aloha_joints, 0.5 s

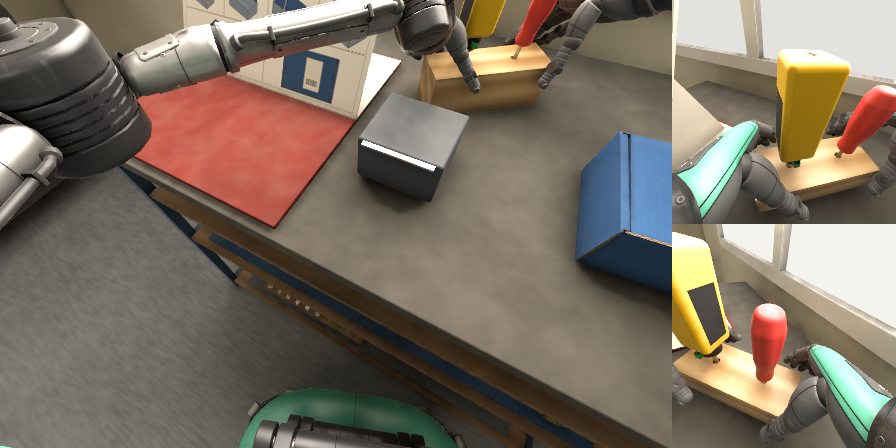R joints 84 33 -39 54 79 -71 -1, 736 -227 822, -13 43 -89, 96 26 -1, 96, tips 15 -10 123, 21 103 125, 4 104 125, -13 104 121, -27 99 105. L joints 101 13 -87 76 43 -55 108, 705 -110 829, 20 -59 -78, -95 -32 0, 96, tips 15 12 123, 21 -106 124, 4 -106 125, -13 -107 121, -28 -104 102. Torso joints 112. Base. Head 8 41. Camera 213 12 1122, 50 10 -86, 13 -99 -4
[1.768, 0.234, -1.515, 1.334, 0.753, -0.952, 1.889, 1.00, 0.015, 0.012, 0.123, 0.021, -0.106, 0.124, 0.004, -0.106, 0.125, -0.013, -0.107, 0.121, -0.028, -0.104, 0.102, 1.461, 0.572, -0.674, 0.940, 1.372, -1.236, -0.019, 1.00, 0.015, -0.010, 0.123, 0.021, 0.103, 0.125, 0.004, 0.104, 0.125, -0.013, 0.104, 0.121, -0.027, 0.099, 0.105, 0.112, 0.000, 0.000, 0.000, 0.139, 0.720]

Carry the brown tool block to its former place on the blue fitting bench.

[1.702, 0.281, -1.500, 1.323, 0.765, -0.734, 1.799, 1.00, 0.015, 0.012, 0.123, 0.021, -0.106, 0.124, 0.004, -0.106, 0.125, -0.013, -0.107, 0.121, -0.028, -0.104, 0.103, 1.413, 0.559, -0.659, 0.949, 1.392, -1.207, -0.013, 1.00, 0.015, -0.010, 0.123, 0.021, 0.103, 0.125, 0.004, 0.104, 0.125, -0.013, 0.105, 0.121, -0.027, 0.102, 0.103, 0.112, 0.000, 0.000, 0.000, 0.139, 0.718]
